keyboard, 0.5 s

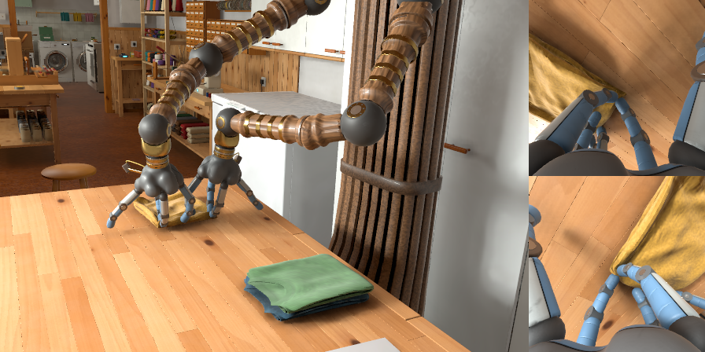R -272 561 1418, 2 98 20, 94 -8 33, 182, tips 0 -142 158, 14 1 181, 0 60 179, -7 0 177. L -139 561 1510, -18 98 6, 92 15 36, 191, tips 0 151 152, 10 -1 178, 0 -60 179, -9 0 178. Base. Camera 1440, 1 28 96, 100 -3 0

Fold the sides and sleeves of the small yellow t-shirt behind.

R> a1 r18 w1 L> a1 r17 w1 x1
